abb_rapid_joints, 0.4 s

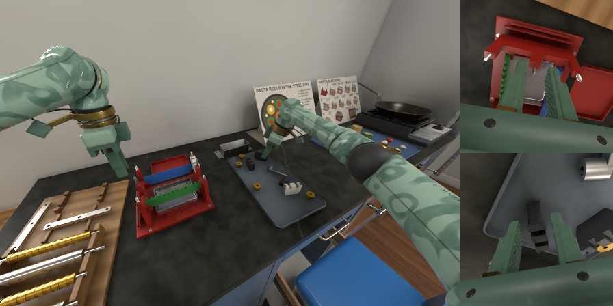R joints 90 30 -69 45 116 -99 -14, 682 -291 963, 18 26 -95, -83 55 -1, 33. L joints 110 35 -81 88 151 -134 31, 518 183 1097, -4 0 -100, 97 26 -4, 22. Torso joints 294. Base. Head -12 34. Camera 170 -19 1347, 81 -18 -57, -21 -98 0
T_ROB_R: MoveAbsJ [90.5,30.5,-69.4,44.6,116.3,-99.1,-14.4], vmax, fine, tool0;
T_ROB_R: g_MoveTo 33.1;
T_ROB_L: MoveAbsJ [109.6,34.8,-81.2,88.4,150.5,-134.5,30.9], vmax, fine, tool0;
T_ROB_L: g_MoveTo 22.0;
Set_torso [293.8];
Set_base [0.0,0.0,0.0];
Set_head [-12.3,34.4];

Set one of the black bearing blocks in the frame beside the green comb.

T_ROB_R: MoveAbsJ [90.5,30.3,-69.4,44.1,116.4,-99.2,-14.7], vmax, fine, tool0;
T_ROB_R: g_MoveTo 0.1;
